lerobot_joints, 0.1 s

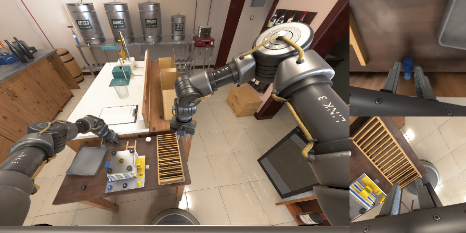R joints 110 2 -119 105 -58 12 26, 465 -37 1121, 0 0 -100, -26 -97 0, 30. L joints 67 35 -112 45 -40 8 -79, 614 455 850, 20 -3 -98, 13 99 0, 28. Torso joints 922. Base. Head 0 46. Camera 131 1 1619, 70 0 -72, 0 -100 0
{"right_j1.pos": 109.5, "right_j2.pos": 1.7, "right_j3.pos": -119.1, "right_j4.pos": 104.6, "right_j5.pos": -57.9, "right_j6.pos": 12.3, "right_j7.pos": 26.4, "right_grip.pos": 27, "left_j1.pos": 66.8, "left_j2.pos": 34.9, "left_j3.pos": -111.9, "left_j4.pos": 44.7, "left_j5.pos": -39.8, "left_j6.pos": 7.6, "left_j7.pos": -78.6, "left_grip.pos": 25, "t1.pos": 921.7, "forward.pos": 0.0, "left.pos": 0.0, "turn_left.pos": 0.0, "pan.pos": 0.1, "tilt.pos": 45.8}

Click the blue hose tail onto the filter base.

{"right_j1.pos": 109.5, "right_j2.pos": 1.6, "right_j3.pos": -119.1, "right_j4.pos": 104.5, "right_j5.pos": -57.9, "right_j6.pos": 12.3, "right_j7.pos": 26.4, "right_grip.pos": 27, "left_j1.pos": 66.8, "left_j2.pos": 34.8, "left_j3.pos": -111.9, "left_j4.pos": 44.3, "left_j5.pos": -39.8, "left_j6.pos": 7.8, "left_j7.pos": -78.7, "left_grip.pos": 2, "t1.pos": 921.6, "forward.pos": -0.1, "left.pos": 0.0, "turn_left.pos": 0.0, "pan.pos": 0.0, "tilt.pos": 45.8}
